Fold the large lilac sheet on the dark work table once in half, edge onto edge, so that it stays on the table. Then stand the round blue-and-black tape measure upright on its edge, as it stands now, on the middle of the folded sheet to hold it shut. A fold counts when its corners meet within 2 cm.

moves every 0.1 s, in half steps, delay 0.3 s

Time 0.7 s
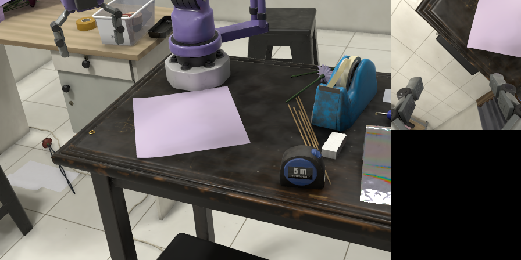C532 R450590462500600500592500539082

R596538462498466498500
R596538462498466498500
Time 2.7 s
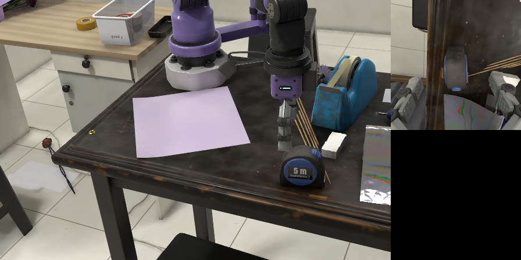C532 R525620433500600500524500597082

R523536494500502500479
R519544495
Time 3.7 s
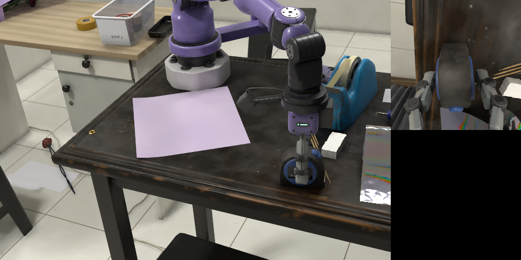C532 R531635432500600500525500597052

R498500500
hold
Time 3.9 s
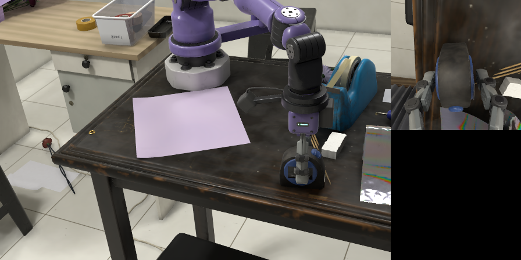C532 R532635432500600500525500597052

hold
hold
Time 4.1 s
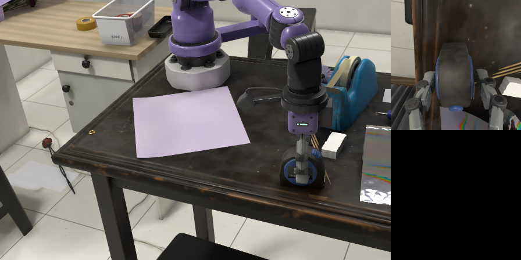C532 R531635432500600500525500597047

hold
hold
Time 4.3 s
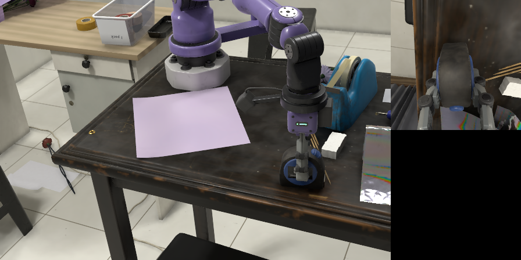C532 R531635432501600500525500597031

R500476502500502502500
R499456508500506502500
R495460530500520500500
R489476553500534500500
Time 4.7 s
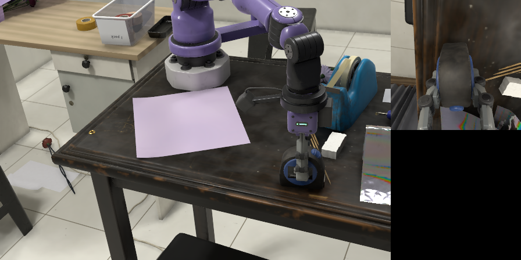C532 R531635432500600501525499597031

R486486567500544500500
R485494574500548500500
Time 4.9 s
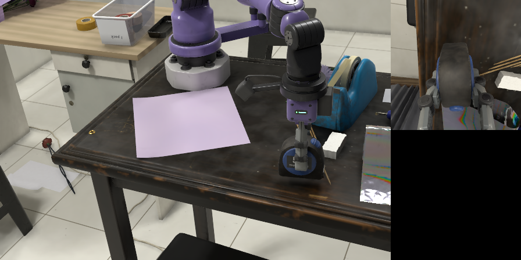C532 R531629433500600500529500596031

R482498578502550500500
R482498578502550500500
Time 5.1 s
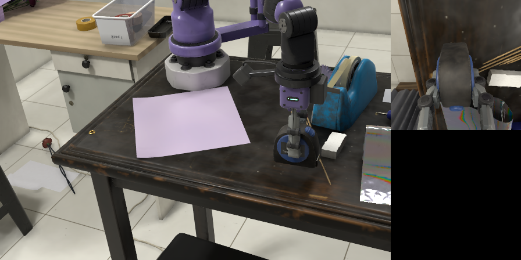C532 R530628440500600499543501590031

R484498576502550500500
R484500576502552500500
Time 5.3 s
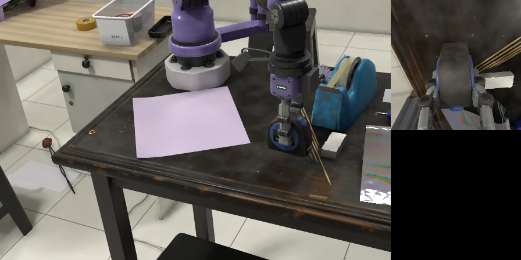C532 R528627448500600499559501581031

R482500578502552500500
R482500578502552500500
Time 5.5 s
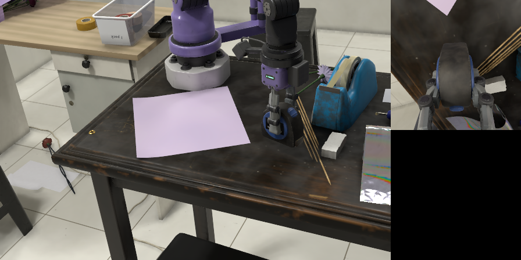C532 R526627457500600499573501568031

R485500571502546498500
R487498561502540498500
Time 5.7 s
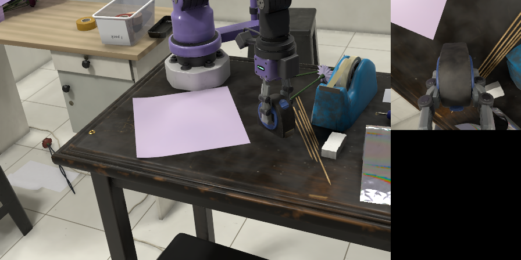C532 R524627465500600499585501552031

R489498549502532500500
R494500535502524500500
